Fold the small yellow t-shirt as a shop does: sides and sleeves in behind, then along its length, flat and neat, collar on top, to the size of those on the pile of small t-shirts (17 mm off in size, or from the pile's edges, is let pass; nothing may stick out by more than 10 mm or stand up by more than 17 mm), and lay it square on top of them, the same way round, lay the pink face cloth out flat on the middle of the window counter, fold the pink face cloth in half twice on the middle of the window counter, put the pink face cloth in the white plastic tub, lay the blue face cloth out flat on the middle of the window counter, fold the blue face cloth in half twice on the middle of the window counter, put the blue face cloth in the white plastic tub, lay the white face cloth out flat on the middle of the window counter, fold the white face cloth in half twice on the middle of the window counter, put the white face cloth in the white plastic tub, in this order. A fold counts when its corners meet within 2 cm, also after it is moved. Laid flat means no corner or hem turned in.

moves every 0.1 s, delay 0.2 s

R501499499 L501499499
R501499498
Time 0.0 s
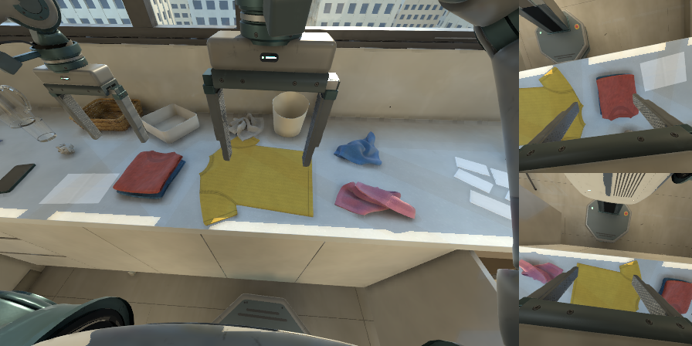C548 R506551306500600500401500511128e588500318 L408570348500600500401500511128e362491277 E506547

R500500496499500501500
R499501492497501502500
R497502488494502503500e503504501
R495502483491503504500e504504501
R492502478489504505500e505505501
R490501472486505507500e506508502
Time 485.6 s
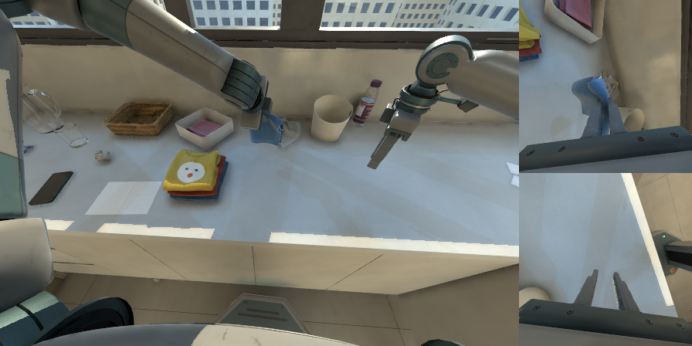C548 R590591343500600500441500419035e651541287 L508576388522566572520425563013e420490326 E506548

R499499499 L479496539502504499500e474523506
L477495542502505499500e474525505
L475496544502505499500e475528505
L473496545502505500500e477526504
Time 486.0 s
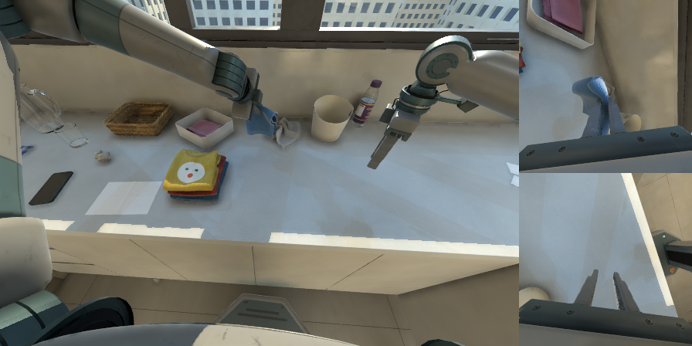C548 R590591343500600500441500419035e651541287 L502576400526565571522424561013e412496327 E506548

L472497547502505499500
L471497547503505499500e482527506
L469498548503506499500e484527506
L468498548503506499500
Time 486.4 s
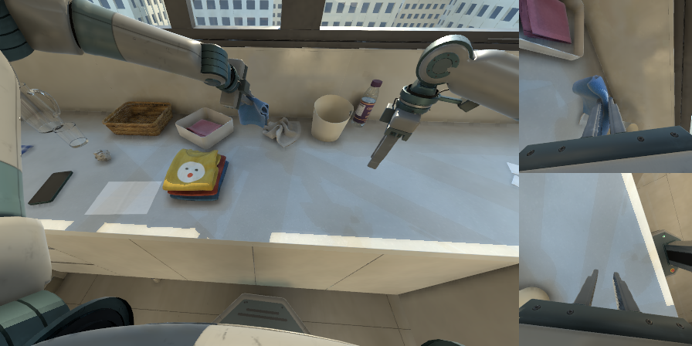C548 R590590343500600500441500419035e651541286 L494574416530564571525423559013e404503328 E506548

L467498549503506499500
L467498548503506499500
L467498546503505499500
L466498543503505499500
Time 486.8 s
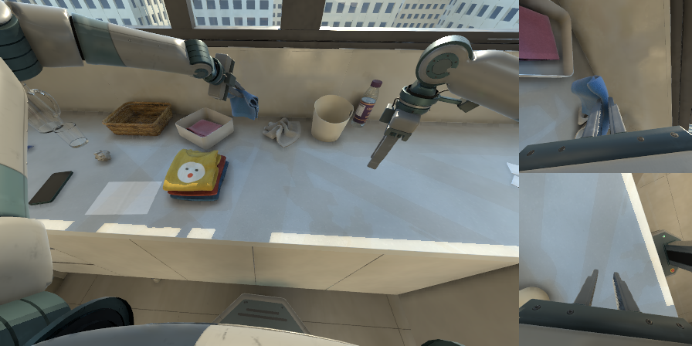C548 R590590343500600500441500419035e651541286 L484574433536562570528422555013e399511329 E506548

L466498540503505499500
L466499536503505499500
L467501532502505499500
L467503528502504499500
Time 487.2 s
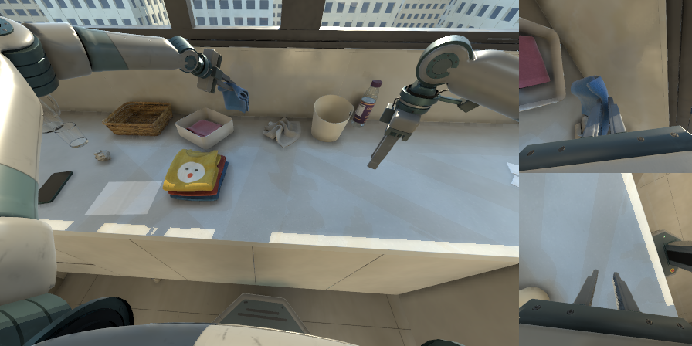C548 R590590343500600500441500419035e651541286 L473574448541560569530420552013e398520332 E506548

L469505524502504499500
L470506520502503500500
L473507517502503500500
L477506514e511519507
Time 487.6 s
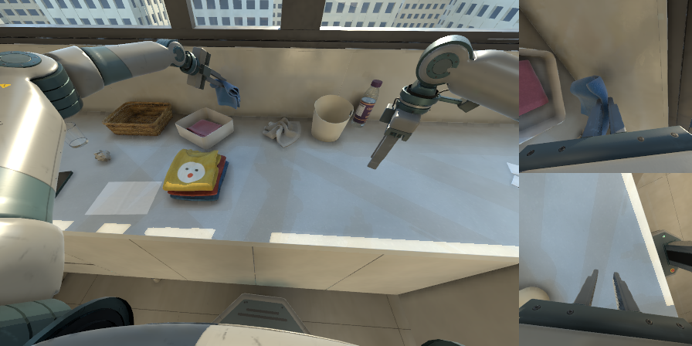C548 R590590343500600500441500419035e651541286 L462575459545558568532419549013e397532335 E506548

L484504509e510513506
Le508507505
hold
L500499498
